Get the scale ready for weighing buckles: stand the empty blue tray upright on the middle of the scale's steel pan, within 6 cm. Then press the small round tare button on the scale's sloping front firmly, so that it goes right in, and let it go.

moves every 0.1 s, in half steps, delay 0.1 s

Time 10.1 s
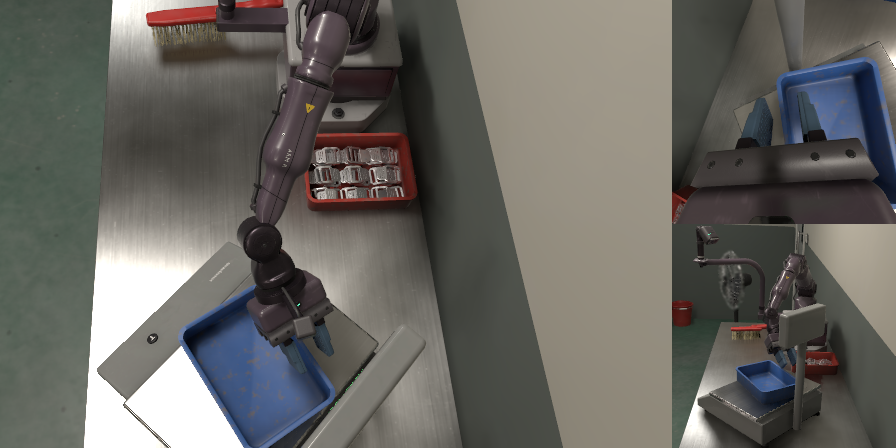C563 R517715305542566438417500444034e518645397

R403496545499510498500
R400506544497510499494
R399512542496510498500
R401518541496508498494
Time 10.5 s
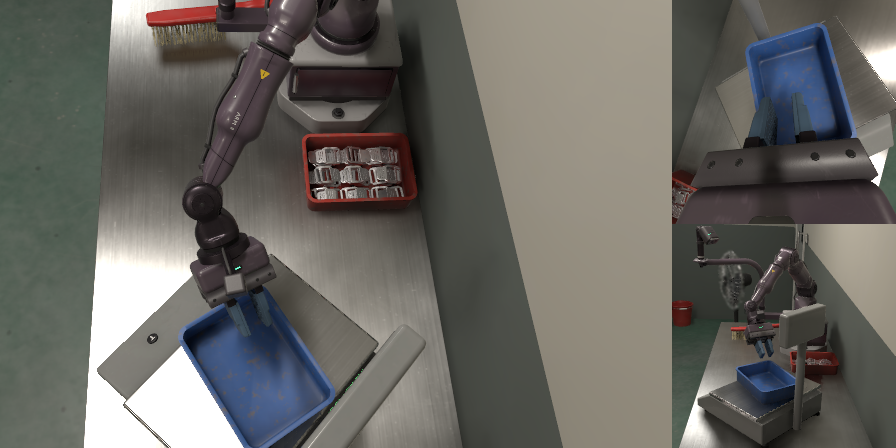C563 R496713315538564433413500451022e509641403

R403522540496508498500
R402526539497510499494
R403530538497510499500
R405538536496510498497e443536514
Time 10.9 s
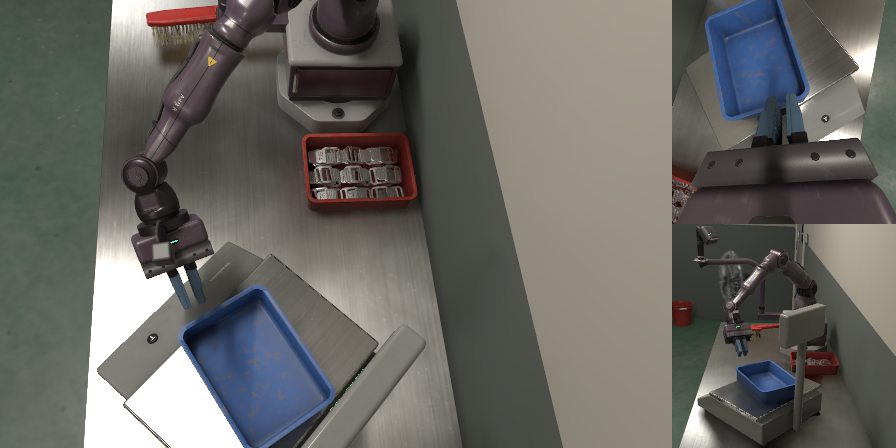C563 R477717323535562429410500456010e498645405

R408546533496510498500
R427548523497508499495
R455544511498506501500
R479532501498504501500
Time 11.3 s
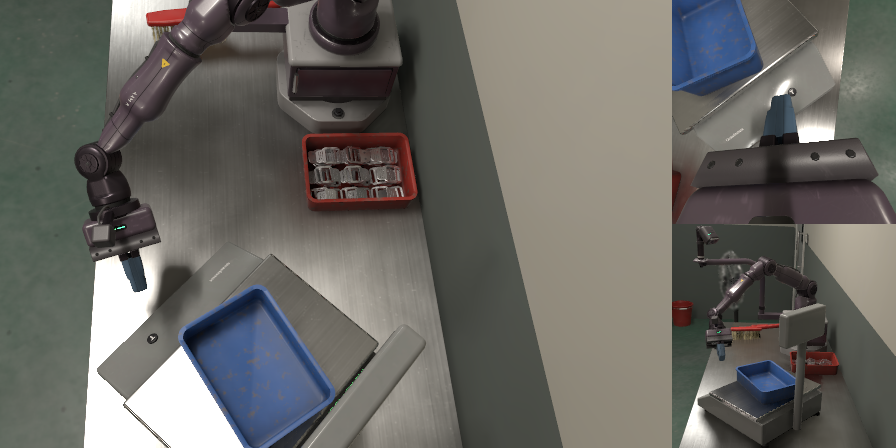C563 R456725331530559425407500463000e487654407

R493516500
hold
hold
hold
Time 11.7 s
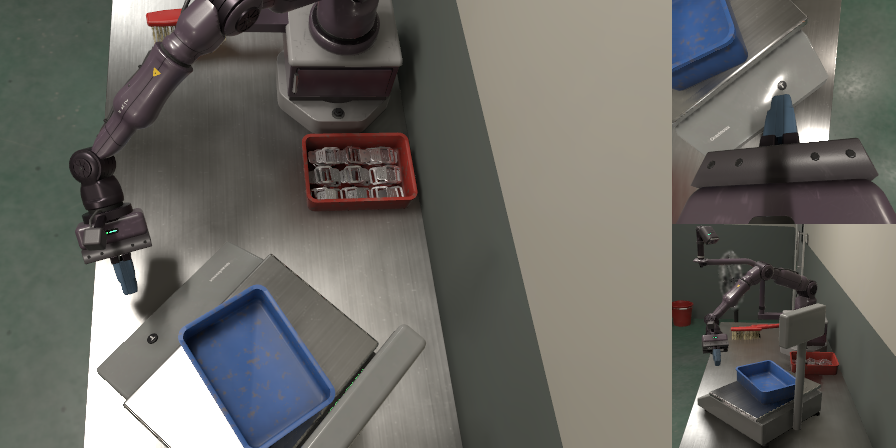C563 R452731331528559424406500465000e484658407

hold
R506510482
R510524463
R517538447
R519548439
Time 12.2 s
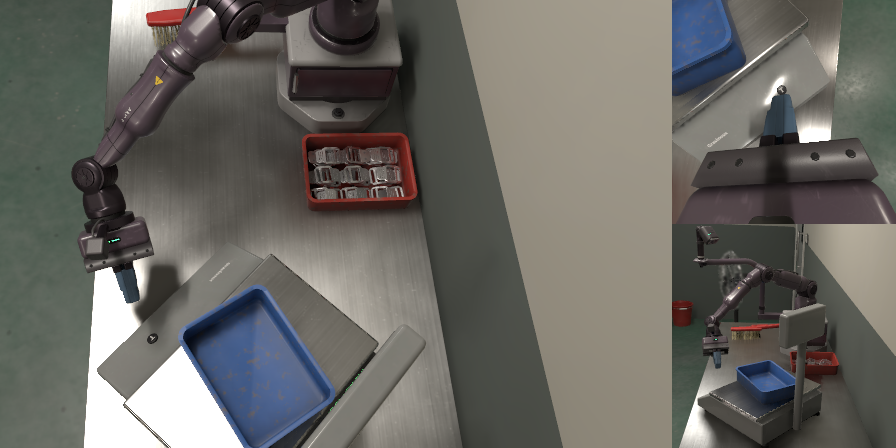C563 R453733329528559424406500465000e485661405

R520548448
R518542464
R514534477
R512526486
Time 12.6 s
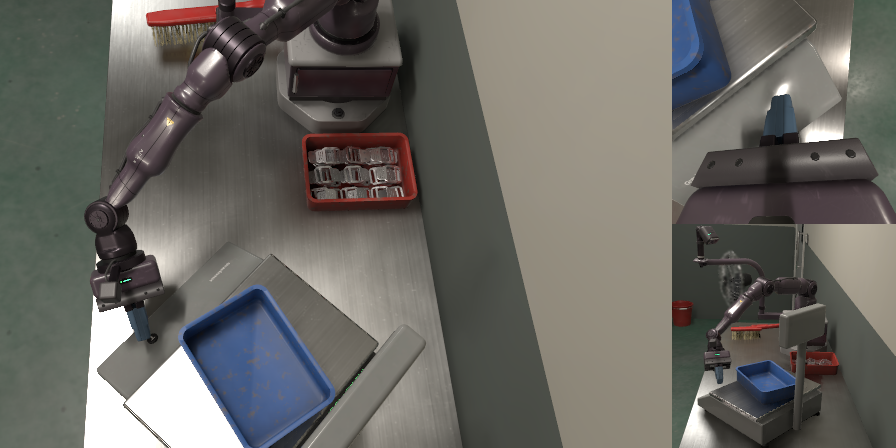C563 R457743316529559424406500465000e486674400

R508514493
R505508497
R496486505
R484460519500500500531
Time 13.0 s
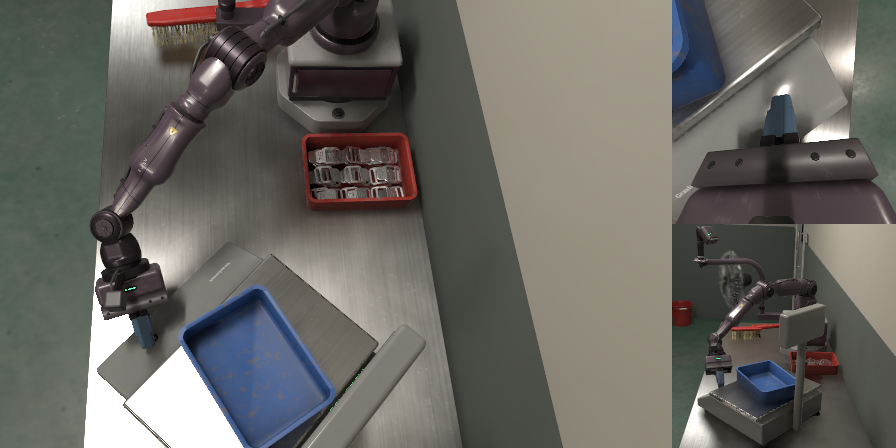C563 R458746315528559424406500465000e487676399

R474434534
R469424545500500500540
R472422550499500498538
R473428549500500500540
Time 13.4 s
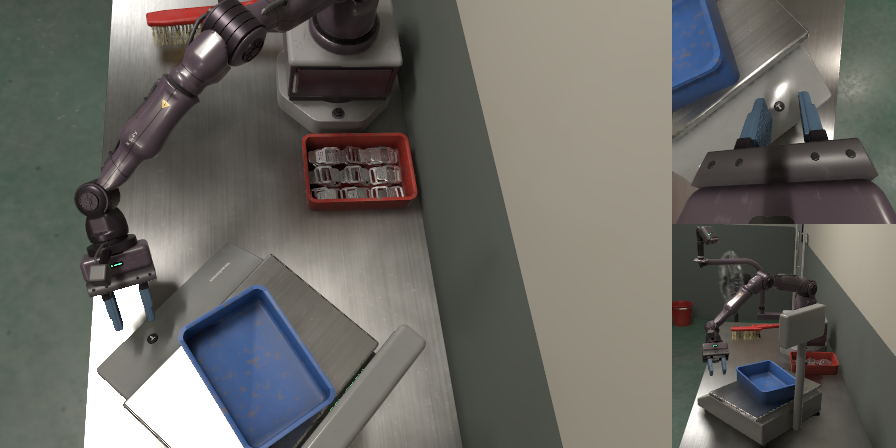C563 R453733322528559424406500465043e486665403

R479444539500500500532
R489464525
R496484512
R498496504
